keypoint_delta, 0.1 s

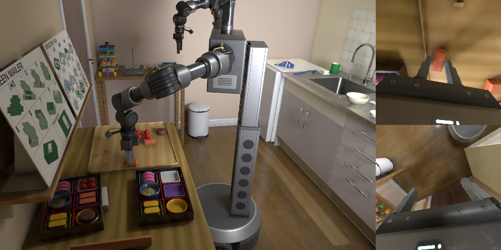R -51 405 2068, 0 100 0, -11 0 -99, 110. L -251 712 1116, 0 100 0, 2 0 100, 36. Base. Camera 753, 1 43 90, 100 -2 0

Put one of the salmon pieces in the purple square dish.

R500500501 L501502500500500500500500500 B500500500
